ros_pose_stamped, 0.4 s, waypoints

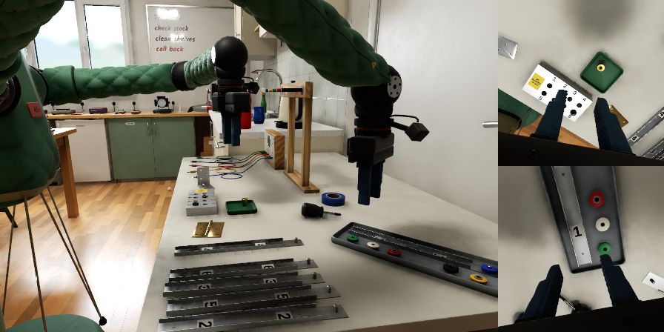R 845 -612 93, 2 -2 -100, -88 -47 0, 46. L 648 -318 174, 0 0 -100, 22 -98 0, 34. Camera 414 -1086 294, 34 91 -23, 94 -35 -1
right_pose: {position: {x: 0.8446, y: -0.6116, z: 0.0933}, orientation: {x: 0.858, y: -0.513, z: 0.013, w: 0.005}}
right_gripper: {position: 0.0457}
left_pose: {position: {x: 0.6478, y: -0.3182, z: 0.1741}, orientation: {x: -0.994, y: -0.110, z: 0.000, w: 0.001}}
left_gripper: {position: 0.0335}

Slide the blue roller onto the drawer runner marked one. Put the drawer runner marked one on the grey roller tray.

right_pose: {position: {x: 0.8439, y: -0.6096, z: 0.1455}, orientation: {x: 0.858, y: -0.513, z: 0.012, w: 0.006}}
right_gripper: {position: 0.0604}
left_pose: {position: {x: 0.6479, y: -0.3182, z: 0.1741}, orientation: {x: -0.994, y: -0.110, z: 0.000, w: 0.001}}
